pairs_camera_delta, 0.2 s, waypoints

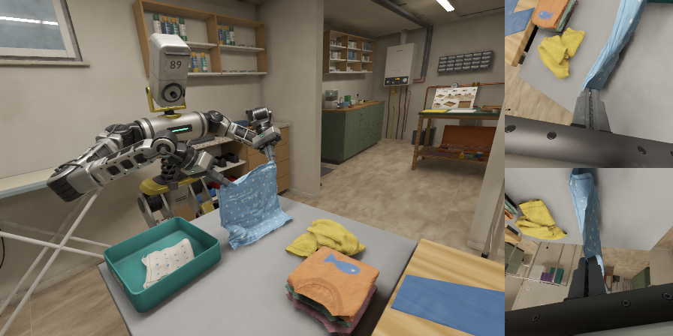R -87 44 718, 69 52 50, -65 14 75, 2. L 74 -24 881, 19 92 -34, -72 36 59, 2. Base. Camera 460, -7 -95 -31

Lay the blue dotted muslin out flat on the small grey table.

R: position x=-18 y=+26 z=+31 rotation rx=-6.2 ry=-9.4 rz=-0.8 grip=-2 | L: position x=-20 y=+26 z=+33 rotation rx=+1.1 ry=+0.1 rz=-1.5 grip=+3 | base forward=+0 left=+0 turn_left=+0.0
